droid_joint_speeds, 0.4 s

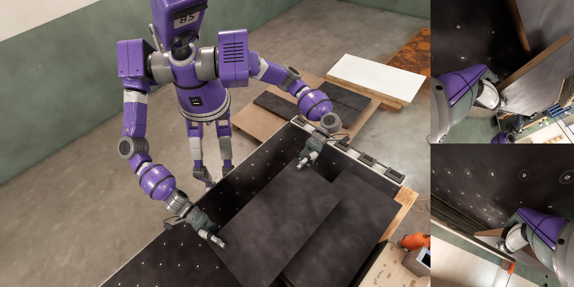R joints 69 12 -71 65 -102 15 -25, 623 139 104, 56 79 26, 10 24 -96, 14, tips 15 36 124, 21 65 126, 4 66 125, -13 66 121. L joints -20 42 41 97 111 -71 99, 333 418 105, 70 -71 9, -6 7 100, 12, tips 15 -36 124, 21 -64 126, 3 -63 125, -13 -62 121. Torso joints 486. Camera 774 224 878, -59 -15 -79, -6 99 -13

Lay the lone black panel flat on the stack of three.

[-0.01, -0.56, 0.00, -0.41, -0.76, -0.04, 0.62, 1.00, 0.000, 0.000, 0.000, 0.000, 0.000, 0.000, 0.000, 0.000, 0.000, 0.000, 0.000, 0.000, 0.18, 0.29, 0.09, -0.90, 0.21, -0.45, -0.47, 1.00, 0.000, 0.000, 0.000, 0.000, 0.000, 0.000, 0.000, 0.000, 0.000, 0.000, 0.000, 0.000, 0.001]
